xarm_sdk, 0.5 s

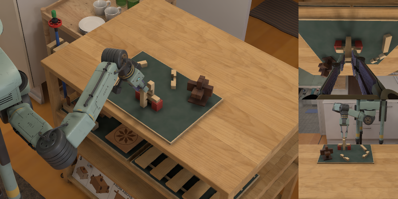R 654 -175 124, 52 8 -85, -17 99 -1, 19. Base. Camera -163 -1250 1380, 44 56 -70, 79 -61 1
arm.set_servo_cartesian([654.3, -174.7, 124.0, -179.5, 31.5, -170.1])
arm.set_gripper_position(136)
base.move(0.0, 0.0, 0.0)

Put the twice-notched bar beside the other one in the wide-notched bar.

arm.set_servo_cartesian([659.9, -174.8, 121.8, -179.0, 32.2, -169.9])
arm.set_gripper_position(73)
base.move(0.1, -0.1, 0.0)
